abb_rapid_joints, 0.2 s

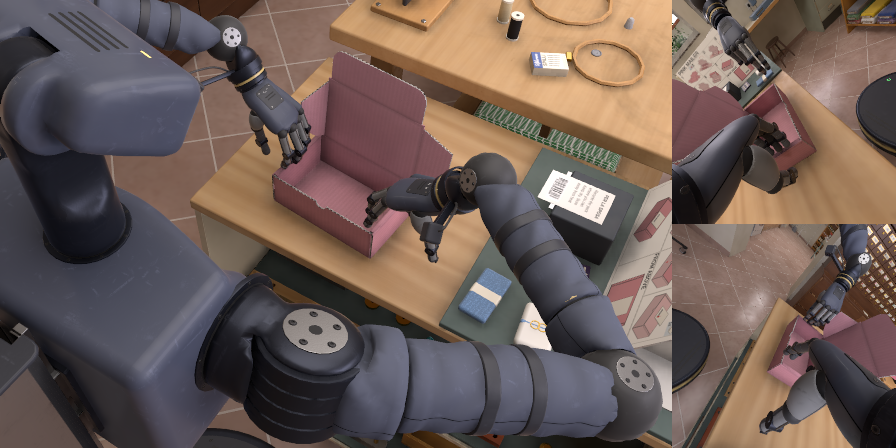R joints 67 58 -74 112 98 -60 -37, 451 -158 924, 1 0 -100, 11 99 0, 96, tips 15 -12 123, 23 105 124, 6 106 126, -10 40 67, -22 39 60. L joints 94 40 -116 87 -45 48 106, 524 129 886, 1 -2 -100, 10 99 -2, 33, tips 15 -23 124, 21 -70 126, 4 -71 126, -12 -71 122, -27 -73 109. Torso joints 686. Base. Camera -187 -394 1800, 54 30 -78, 51 -86 3
T_ROB_R: MoveAbsJ [66.7,58.2,-73.6,111.9,98.4,-59.8,-37.3], vmax, fine, tool0;
T_ROB_R: g_MoveTo 96.0;
T_ROB_R: Set_thumb [15.5,-11.9,122.9];
T_ROB_R: Set_index [23.4,105.3,124.3];
T_ROB_R: Set_middle [6.4,106.4,125.5];
T_ROB_R: Set_ring [-10.0,39.8,66.6];
T_ROB_R: Set_little [-21.7,38.5,60.3];
T_ROB_L: MoveAbsJ [94.5,40.1,-116.4,87.1,-45.0,47.5,106.4], vmax, fine, tool0;
T_ROB_L: g_MoveTo 32.5;
T_ROB_L: Set_thumb [15.2,-23.3,124.2];
T_ROB_L: Set_index [21.5,-70.4,125.5];
T_ROB_L: Set_middle [3.8,-71.3,125.7];
T_ROB_L: Set_ring [-12.0,-70.8,121.7];
T_ROB_L: Set_little [-27.4,-73.3,109.0];
Set_torso [685.9];
Set_base [0.0,0.0,0.0];

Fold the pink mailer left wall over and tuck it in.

T_ROB_R: MoveAbsJ [64.9,68.4,-73.5,120.4,84.9,-52.0,-22.9], vmax, fine, tool0;
T_ROB_R: g_MoveTo 94.4;
T_ROB_R: Set_thumb [15.5,-8.0,123.8];
T_ROB_R: Set_index [23.3,101.3,125.3];
T_ROB_R: Set_middle [6.4,101.4,125.5];
T_ROB_R: Set_ring [-10.1,39.8,66.4];
T_ROB_R: Set_little [-20.7,38.2,60.4];
T_ROB_L: MoveAbsJ [98.0,42.0,-117.7,89.2,-44.9,48.9,111.5], vmax, fine, tool0;
T_ROB_L: g_MoveTo 39.5;
T_ROB_L: Set_thumb [15.0,-24.0,124.0];
T_ROB_L: Set_index [21.5,-70.5,125.5];
T_ROB_L: Set_middle [3.0,-84.5,130.2];
T_ROB_L: Set_ring [-12.1,-70.7,121.8];
T_ROB_L: Set_little [-27.4,-73.1,109.0];
